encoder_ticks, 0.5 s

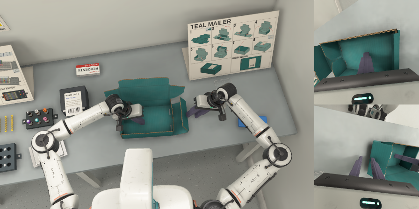R joints 96 58 -94 91 -65 78 -150, 492 -236 61, 0 42 -91, -1 91 42, 34. L joints 89 26 -91 89 -81 69 -119, 487 -1 17, 0 -38 -93, 2 93 -38, 0. Torso joints 296. Base. Camera -2 -46 1427, 38 -2 -93, -6 -100 0
3143,2705,976,3083,1305,2933,347,34,3056,2339,1016,3065,1128,2833,689,0,296,0,0,2048

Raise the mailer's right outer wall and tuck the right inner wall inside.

3113,2709,1009,3076,1370,2901,324,54,3050,2336,1012,3062,1126,2829,687,0,295,0,0,2048
